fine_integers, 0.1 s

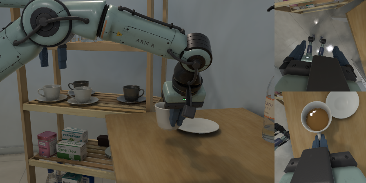R 360 -522 90, 38 37 -85, 69 -73 0, 7. L 363 -10 205, 0 0 -100, 0 -100 0, 94. Camera -253 -827 320, 80 56 -22, 58 -82 0
35971,-52223,9018,-26320,-10481,-7569,740,36349,-985,20490,-31413,-8,-4,9400

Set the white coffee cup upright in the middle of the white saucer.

39499,-52046,9313,-27446,-8244,-8031,0,36335,-970,20496,-31416,-8,-4,9400
